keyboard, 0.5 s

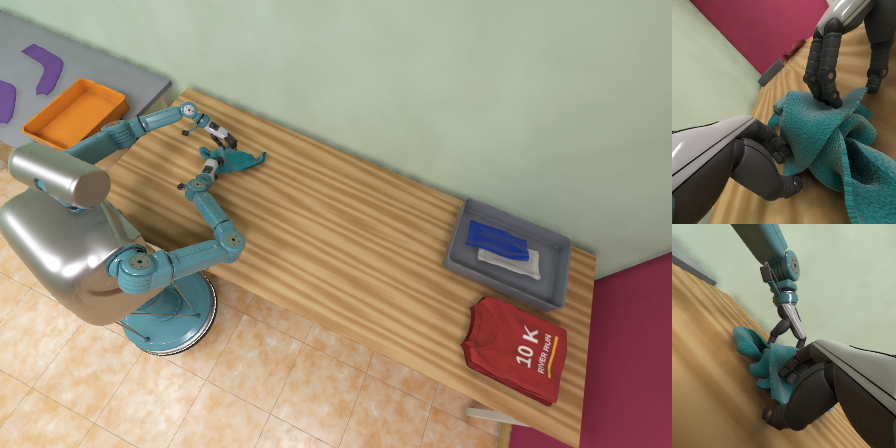R -424 1269 863, 10 89 45, 21 -46 86, 45, tips 15 17 124, 21 78 125, 4 78 125. L -403 1277 1000, 19 98 -5, -95 20 25, 30, tips 15 -25 125, 21 -70 125, 4 -70 125. Base. Camera 1296, 7 90 44, 100 -8 0

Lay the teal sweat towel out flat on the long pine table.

R> d1 f4 s1 k8 j2 z3 thumb -1 -1 -1 L> f3 i2 j7 z5 thumb 1 2 -1
